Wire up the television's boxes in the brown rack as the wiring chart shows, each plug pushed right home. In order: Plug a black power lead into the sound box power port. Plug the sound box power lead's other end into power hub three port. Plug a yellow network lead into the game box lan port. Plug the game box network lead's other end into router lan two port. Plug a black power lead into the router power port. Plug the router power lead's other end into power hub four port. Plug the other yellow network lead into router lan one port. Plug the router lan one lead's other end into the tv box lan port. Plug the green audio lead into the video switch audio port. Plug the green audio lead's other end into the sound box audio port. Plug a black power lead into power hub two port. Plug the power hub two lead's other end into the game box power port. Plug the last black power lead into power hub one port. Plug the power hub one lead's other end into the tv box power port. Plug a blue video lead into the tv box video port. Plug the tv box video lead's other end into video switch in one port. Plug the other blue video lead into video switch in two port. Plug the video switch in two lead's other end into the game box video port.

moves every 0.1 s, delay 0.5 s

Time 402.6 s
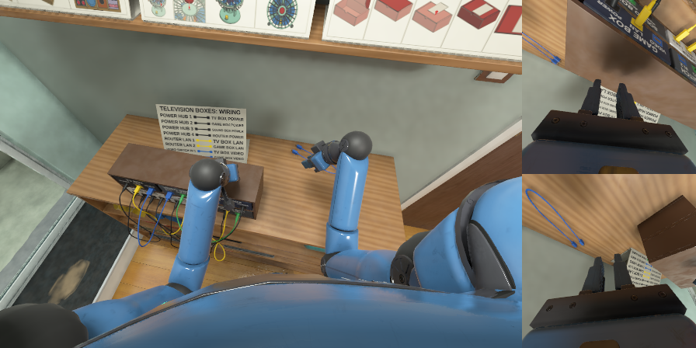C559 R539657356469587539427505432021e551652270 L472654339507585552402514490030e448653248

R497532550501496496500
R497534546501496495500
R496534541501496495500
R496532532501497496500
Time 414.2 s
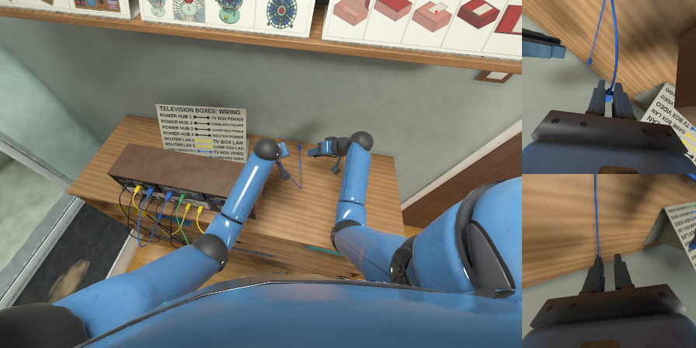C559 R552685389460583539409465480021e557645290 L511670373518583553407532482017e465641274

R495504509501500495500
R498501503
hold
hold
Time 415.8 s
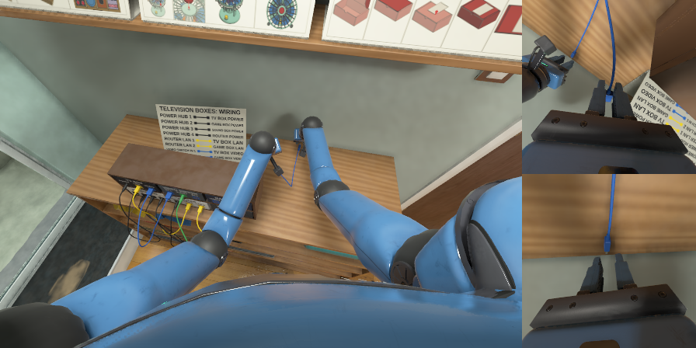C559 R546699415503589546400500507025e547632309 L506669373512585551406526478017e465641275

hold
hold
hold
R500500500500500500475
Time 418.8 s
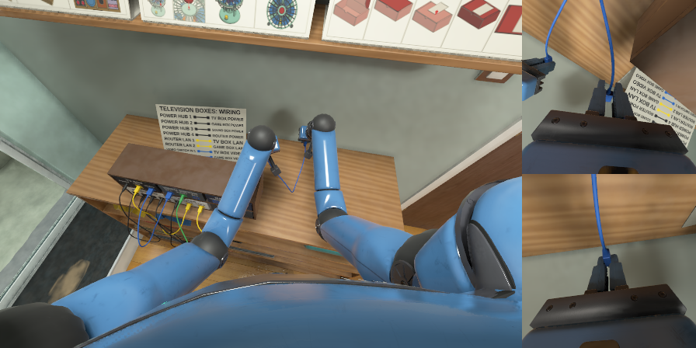C559 R546673394493586550401490503010e549646287 L501659366505587549403517480017e465641273

R500498497
L500500500
hold
hold
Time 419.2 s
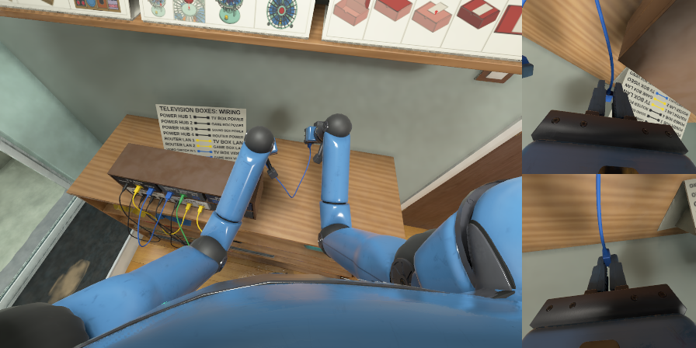C559 R545660382486585552401486496010e550649281 L499656363503588548403514482017e464642272

hold
B498502496
B494510485
B489520471
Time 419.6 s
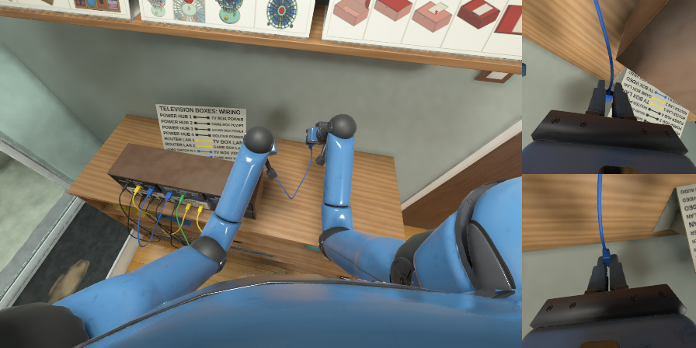C559 R545659380485585551401486495010e550649281 L499656362503588548403513482017e464642272

B484529457
B480536446
B477542439
B476543437
B478542438
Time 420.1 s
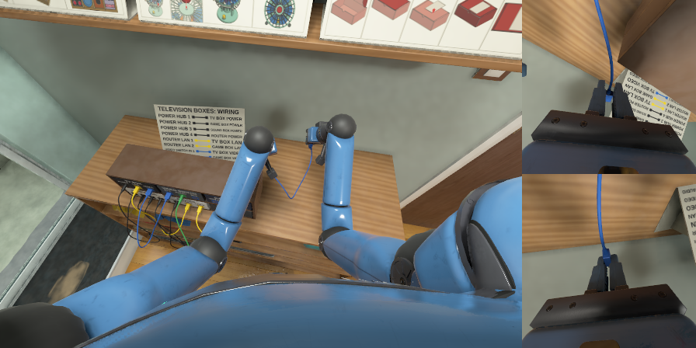C559 R545660380485585551401485495010e549649278 L498656362503588548403513482017e462642270

B480537444
B483531453
B488522466
R501501501 B494512481
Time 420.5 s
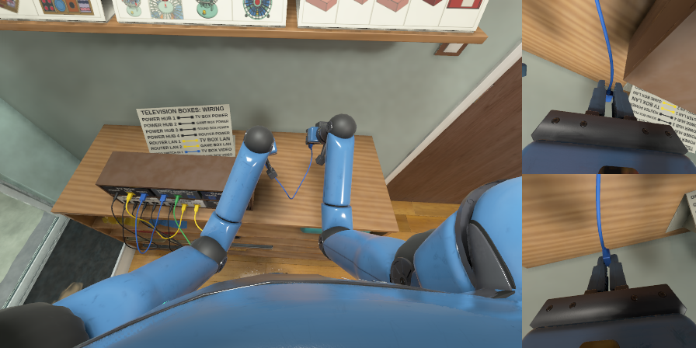C559 R545659380485585551401486495010e550649278 L499656363503588548403513482017e463642271

hold
hold
hold
hold
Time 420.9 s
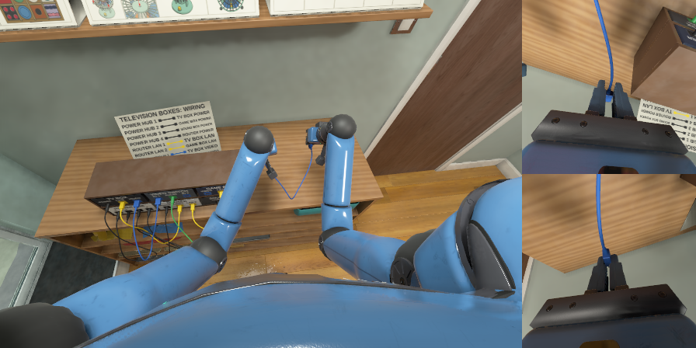C559 R545659381485584551401486495010e551649280 L499656363503587548403514482017e464642272

hold
hold
hold
hold
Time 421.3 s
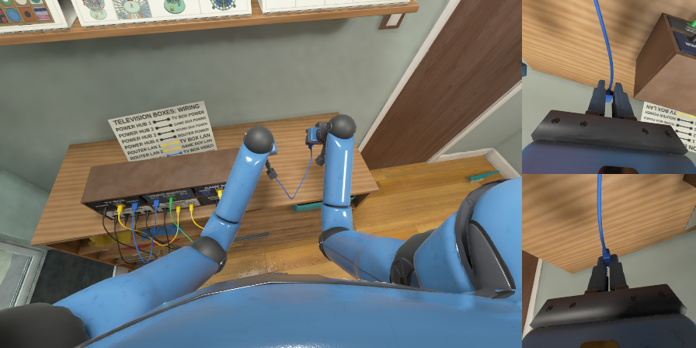C559 R545659380485585551401486495010e550649280 L498656362503588548403513482017e464642271

hold
R497501489500499500500 L498501490500500501500
R492501475500498500500 L494503477
R487499462500496500500 L490504464501501502500
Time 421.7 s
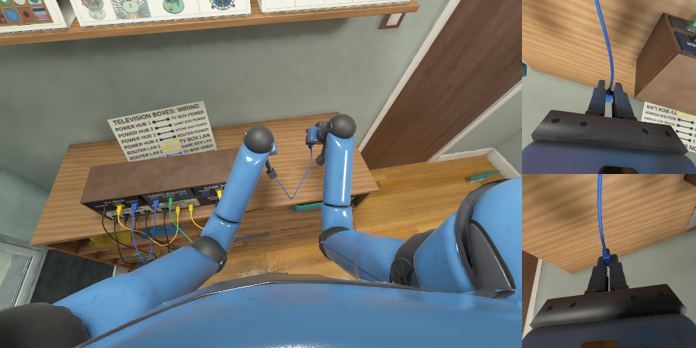C559 R545659380485585551401486495010e551649281 L499656363503588548403514482017e464642272

R484498453500495500500 L485503456501501503500
R477498449500495501500 L475504453501500504500
R470498449500495502500 L465505454500500504500
R463498456500496503500 L455504461499500504500
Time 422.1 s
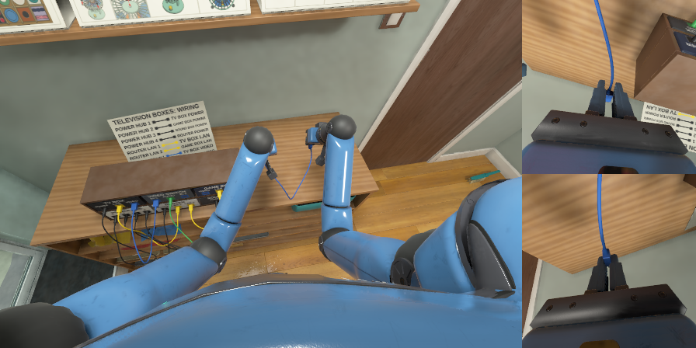C559 R544660376485585551401486494010e550650275 L498656359503588548402513482017e462644267

R457497465499496504500 L447504468499500503500
R451498473499497505500 L443505473498500503500
R446499478500497507500 L441505477498500503500
R444500480500497508500 L442504479498500503500
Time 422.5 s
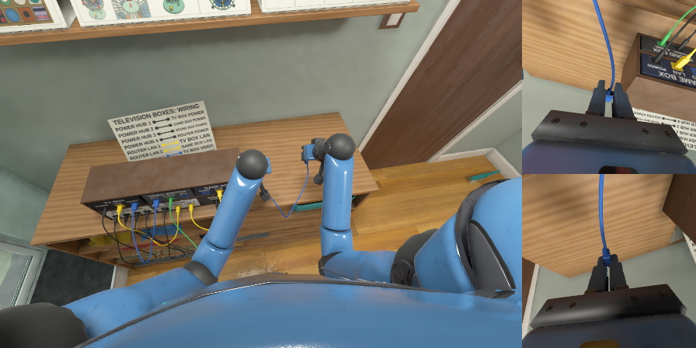C559 R536659357481584550402485487010e548654259 L489658341499587550402509483017e454651252

R441501481500498509500 L444505479498499503500
R440502479500498511500 L448508478498499503500
R441502478500497513500 L452513479498500502500
R442502480500496518500 L458525486497500501500
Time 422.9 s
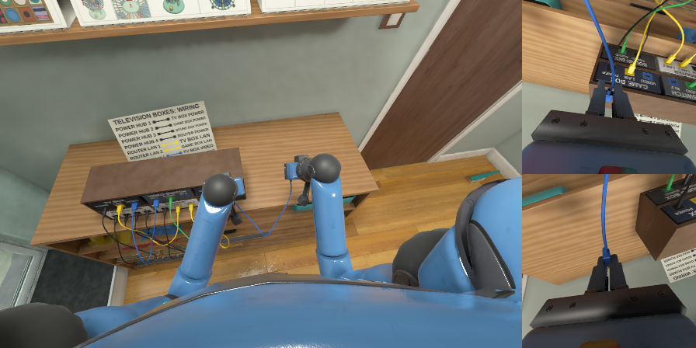C559 R516658342474583549404480483010e549654249 L467660327496588548401505484017e444654236

R443503484499496522500 L464536495497500501500
R449504488499498522500 L475538507497500500500
R457503491499499520500 L486533516
R468502493499499516500 L493525518
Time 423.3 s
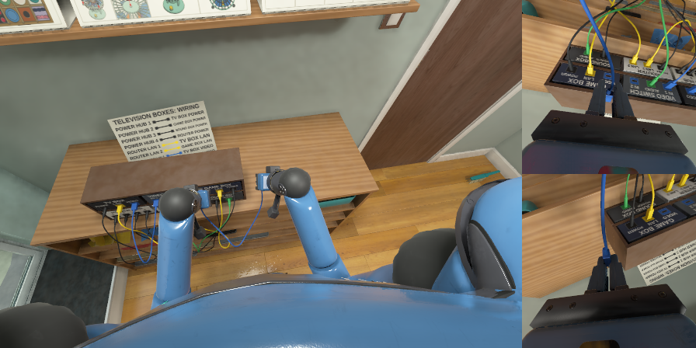C559 R491659333461578548408466480010e551654247 L443663317493589545401501483017e443654222

R477502494499499512500 L496518516
R487501496499499507500 L498509509
R496500499500500503500
R500499500
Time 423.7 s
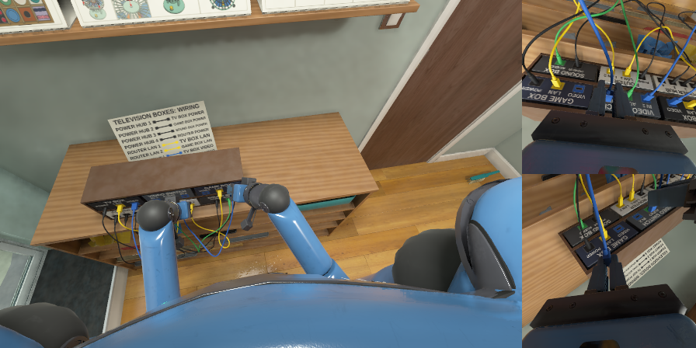C559 R468660327438564546422441477010e554654245 L430677317493591542401500484017e445654220

R501500500500500500500
R500500500
hold
L499500502500499500500
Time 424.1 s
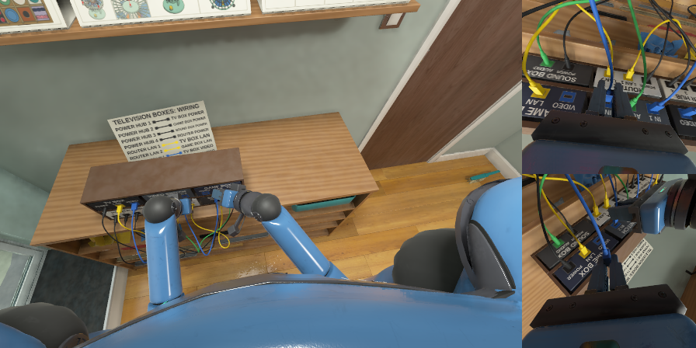C559 R460661325429555545432430477010e555654244 L428684322493591542401500484017e444654222

L499500503
L499500504
L499500504
L499500505
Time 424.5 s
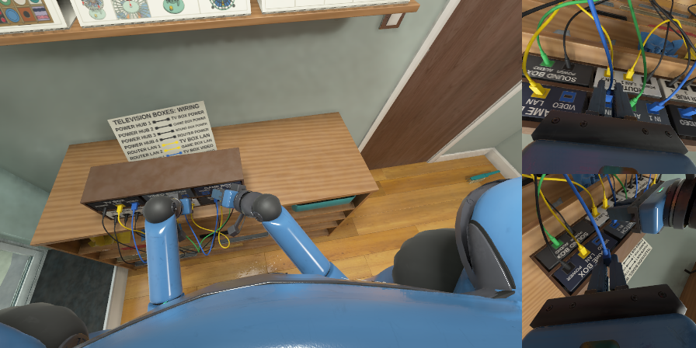C559 R460661325429554545432430477010e555654244 L428684322493591542401500484017e444654222

L499500505
L499500506
L499500507
L499500508
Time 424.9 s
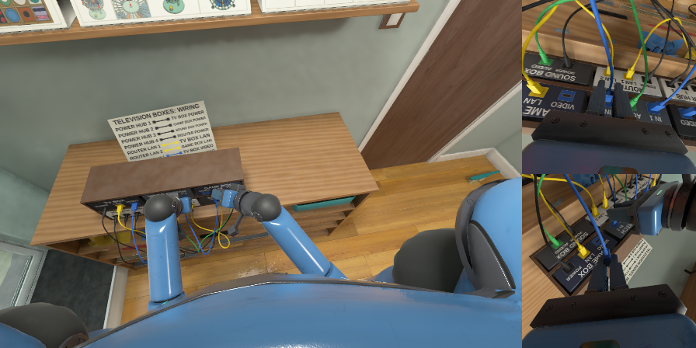C559 R460661325429554545432430477010e555654244 L428684324493591542402500483017e444654224

L498500509
hold
hold
L500500502501500501515
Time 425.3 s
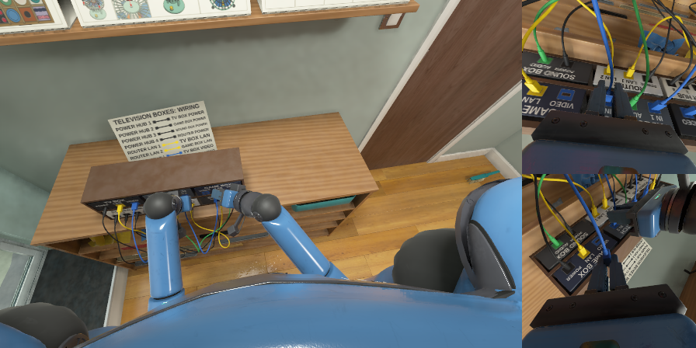C559 R460661325429554545432430477010e555654245 L427684325493591541402500483017e444654226

L501500499501500501513
L501500498501500500500
hold
hold
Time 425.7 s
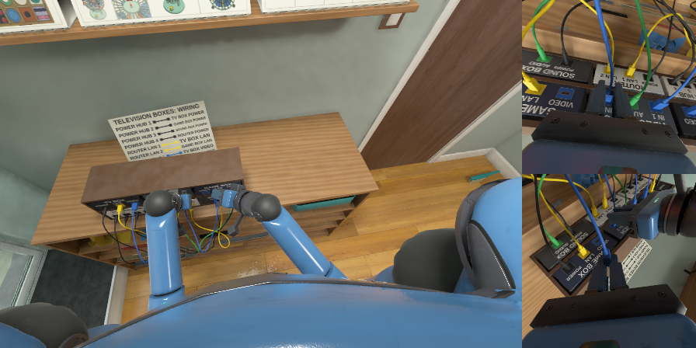C559 R460661325429554545432430477010e554654245 L427684326493591541401500483017e443654227

L501498497
L501490494
L502481490500500498503
L506472484502500492500
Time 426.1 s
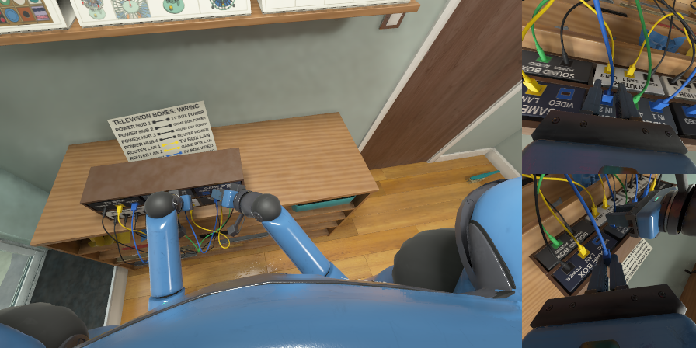C559 R460661325429554545432430477010e555654244 L428684325493591541402500483032e444654225

L511466480505501486500
L516464482508502481500
L520466485511503477500
L528470488512504475500
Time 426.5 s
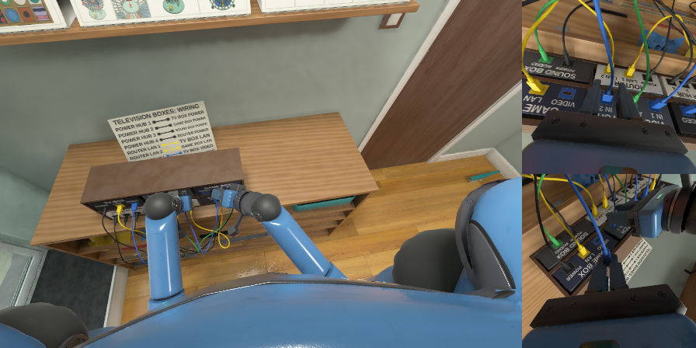C559 R460661325429554545432430477010e555654244 L428681323493591542402500483030e444654224

L535474490512504475500
L539482492510503476500
L538490493507502479500
L531495494504501483500
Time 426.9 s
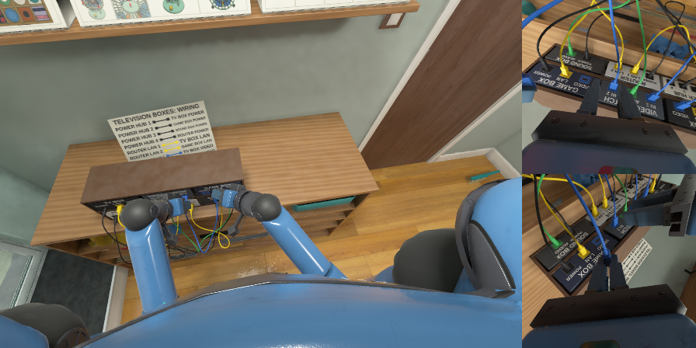C559 R460661325429554545432430477010e555654244 L433666316514585550404524486033e448653218

L522497495503501488500
L512499498502500493500
hold
hold
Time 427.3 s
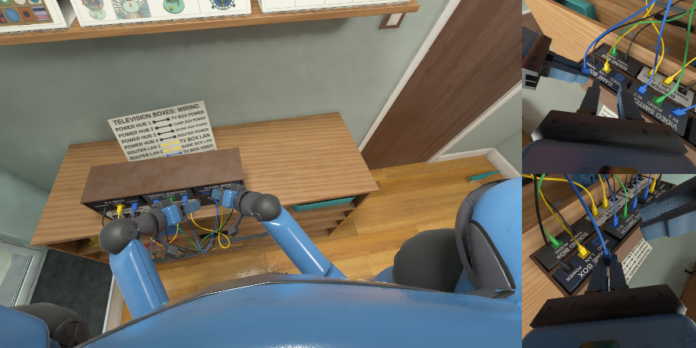C559 R460661325429554545432430477010e555654244 L448657311544566561418558497033e454651208

hold
L506506508499501500500
L511513516
L512514517499501500500
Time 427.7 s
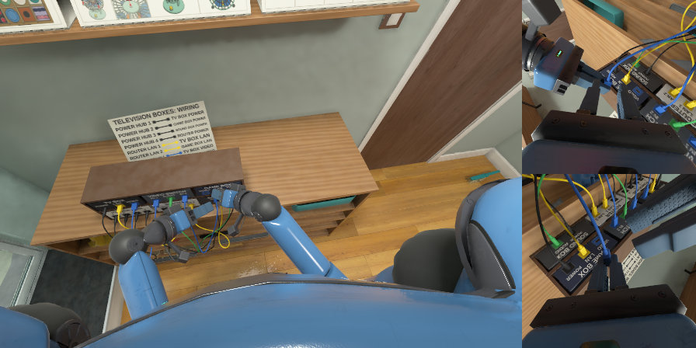C559 R460661325429554545432430477010e555654244 L457656310554556563428569499033e455649204

L511511514
L509510511
L509509510499500500468
L508508509
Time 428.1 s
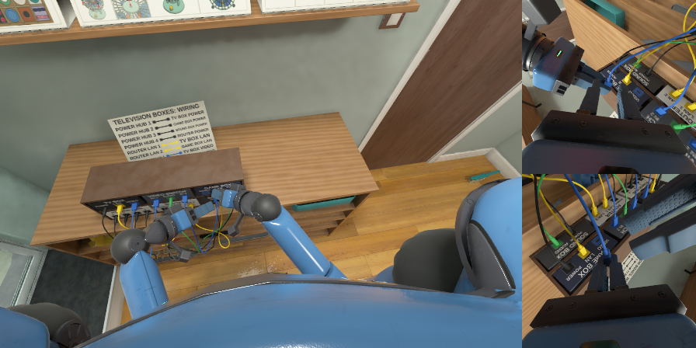C559 R460661325429554545432430477010e555654244 L458658313554557562428570499033e452650205

hold
L506507508499499501500
hold
hold
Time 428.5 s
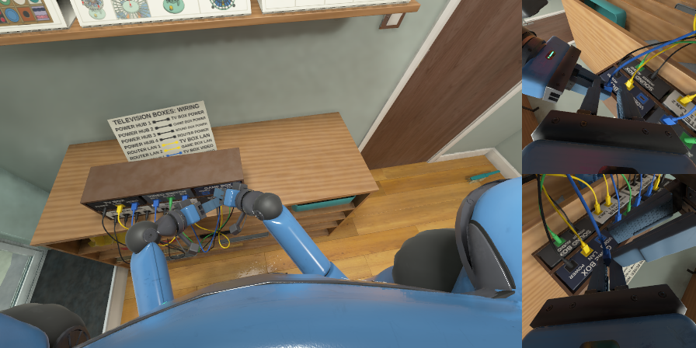C559 R462662327430555545431431478010e555654244 L461661316555556562429570500032e450650206

hold
R493492492
hold
hold
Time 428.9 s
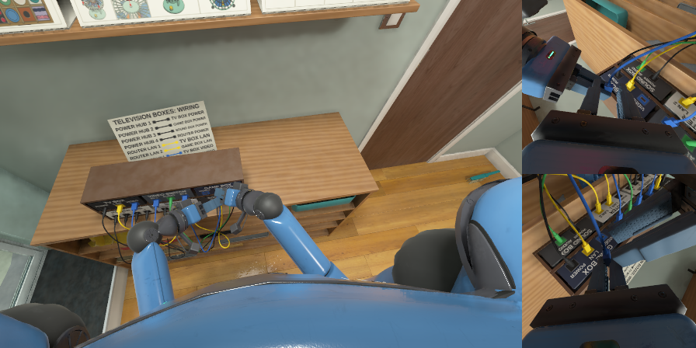C559 R462662327430555546431431478010e555654244 L461661316555555563429571501032e450650206

hold
hold
L500505505
hold
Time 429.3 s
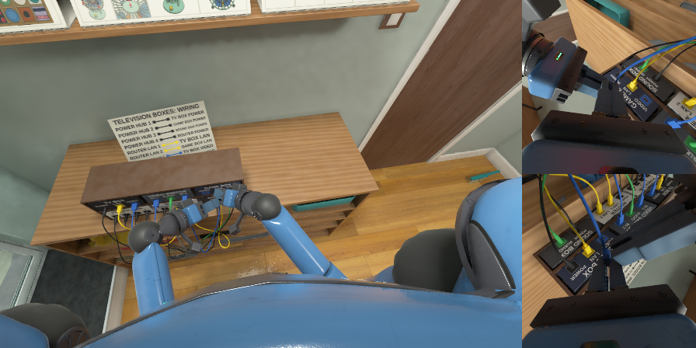C559 R461664327431556546430432478010e554654245 L463660317556554562429571502000e450650206

hold
hold
hold
hold
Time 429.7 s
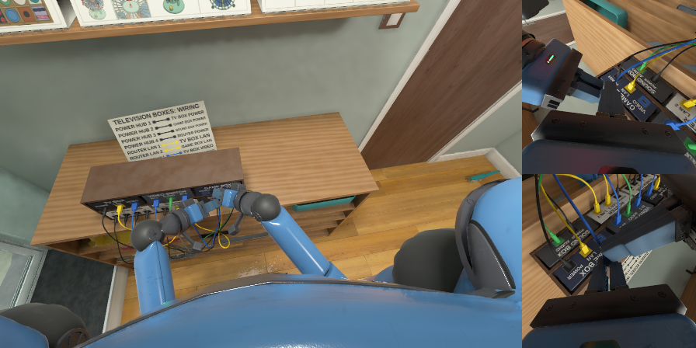C559 R460662326430555547431432476010e554654245 L463662317556556561429570500000e449651207

hold
hold
hold
hold
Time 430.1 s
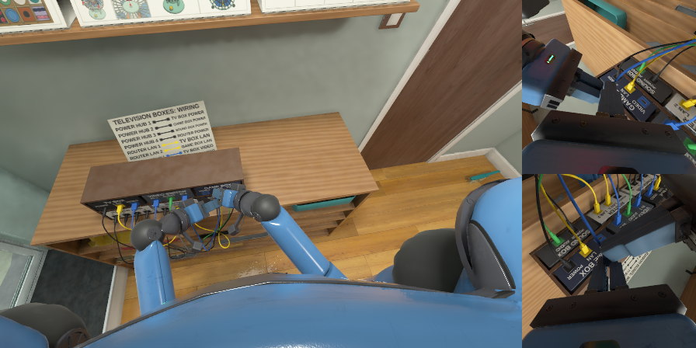C559 R460662326430555547431432476010e555654244 L463662317556557561429570500000e449651207

hold
hold
hold
hold
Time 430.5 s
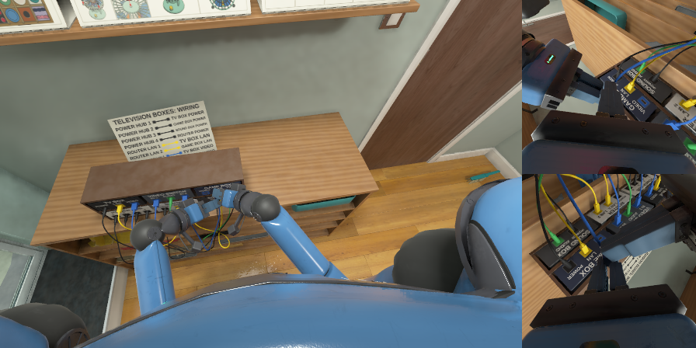C559 R460662326430555547431432476010e555654244 L463662317556557561429570500000e449651207

hold
hold
L498502503
L496499501
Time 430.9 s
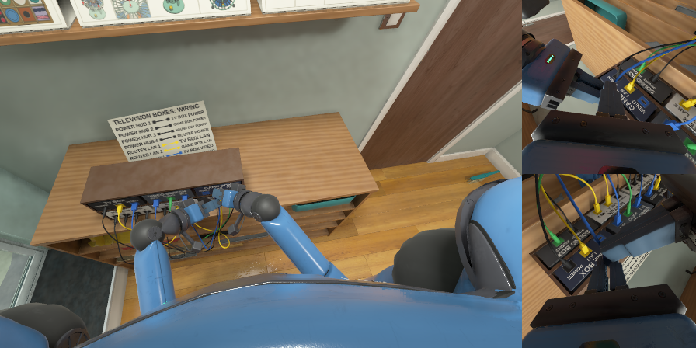C559 R460662326430555547431432476010e555654244 L463662317556557561429570500000e449651207

L494497498
L492495495500499501533
L492493492
L492491491
L493492492
L494494494
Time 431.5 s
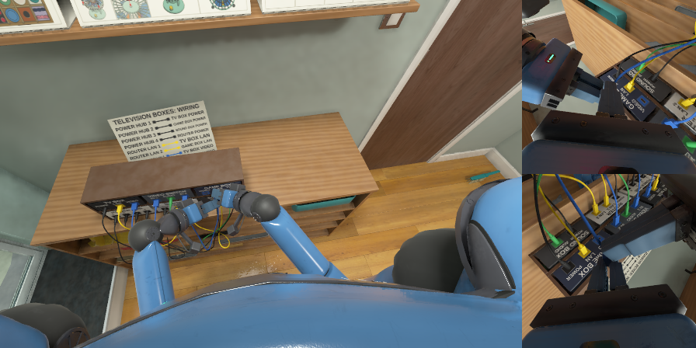C559 R460661325429554545432430477010e555654244 L461661316555557561429570499000e450651206

L497496496
hold
L499500500
L499500500
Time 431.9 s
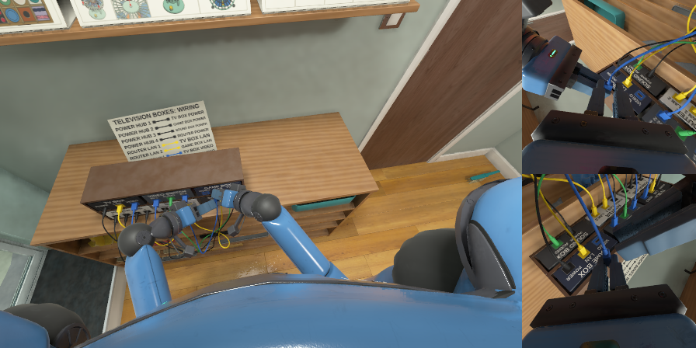C559 R460661325429554545432430477010e555654244 L458658313555557561428570499033e453650206

hold
hold
hold
L501501500500500500493
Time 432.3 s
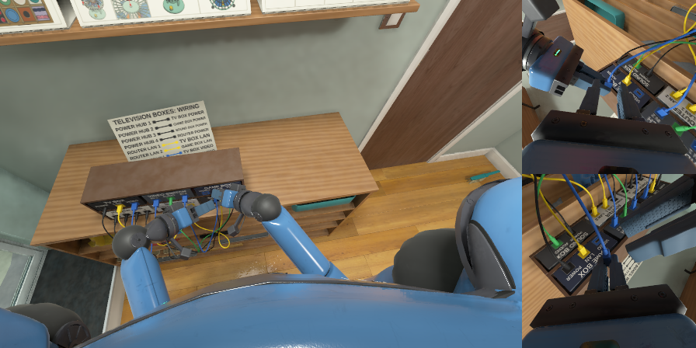C559 R460661325429554545432430477010e555654244 L457657312555557561428570499033e453650206

L502502501
L503503502
L503504502501500499500
L503504502
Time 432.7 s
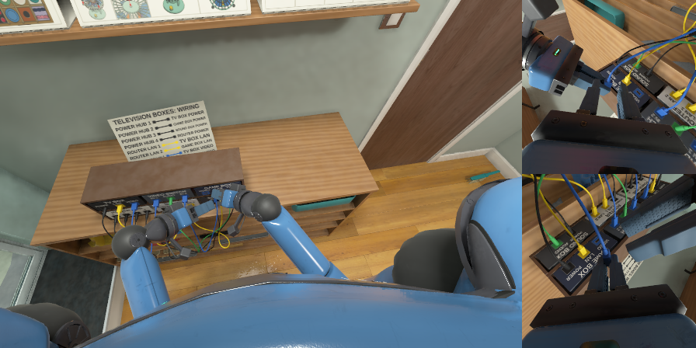C559 R460661325429554545432430477010e555654244 L457657312555557561428570499033e453650206

L503503503
L503503504
L503503504
L503503503
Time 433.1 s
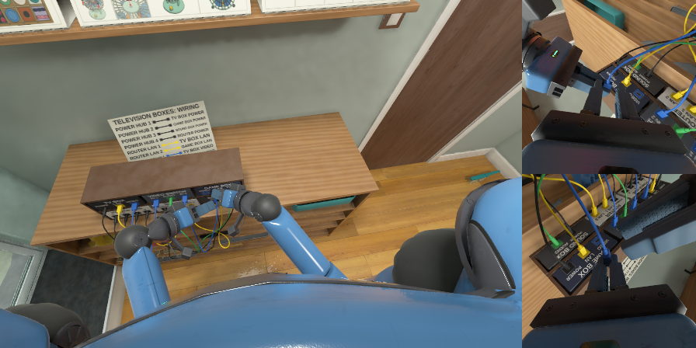C559 R460661325429554545432430477010e555654244 L458658312555557562429570499026e453650205

L503502503
L503502504
L504503504
L504504504
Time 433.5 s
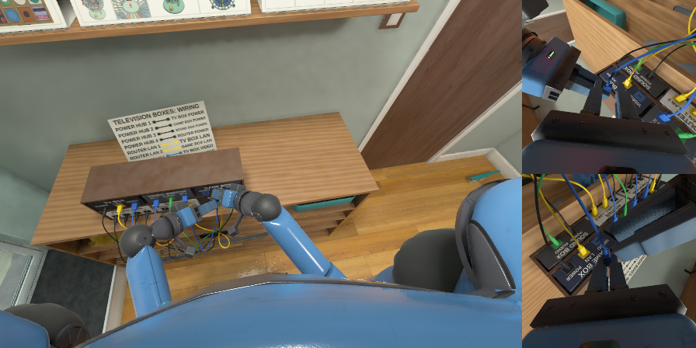C559 R460661325429554545432430477010e555654244 L459660314555556562429570499026e452650205

R500500500 L500500500
hold
hold
hold
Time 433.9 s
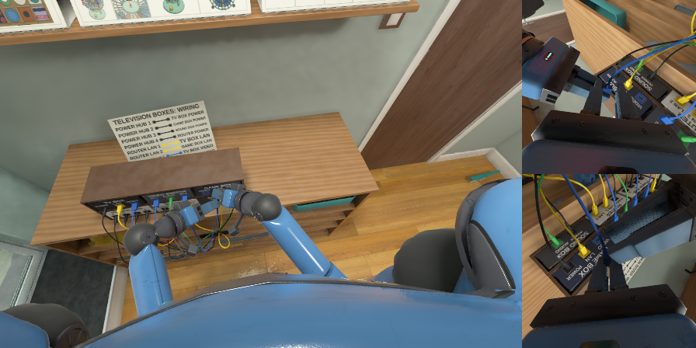C559 R460661325429554545432430477010e555654244 L460661315555556562429570500026e451650205

hold
hold
L500500500500500500503
L502502501500499501503
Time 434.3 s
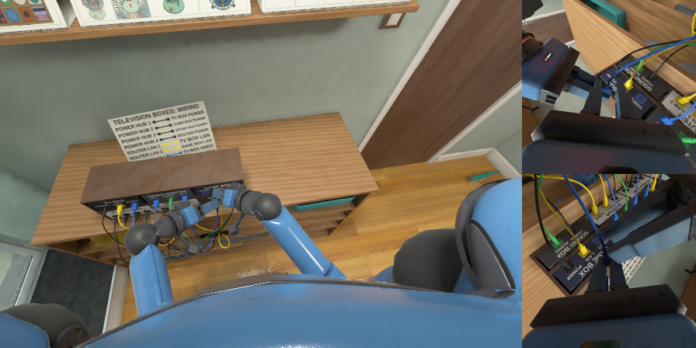C559 R460661325429554545432430477010e554654244 L460661315555556562429570500026e451650205

L505504502500499501503
L506505503500500500503
L505504505500500500496
L505504507
L504503507
L502502504
hold
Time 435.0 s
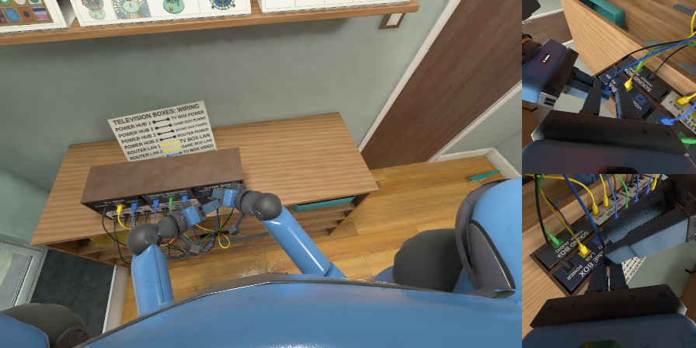C559 R461661326429554545432430477010e555654244 L461662315554557562428570499028e450650204

L500500501500500500476
hold
hold
hold
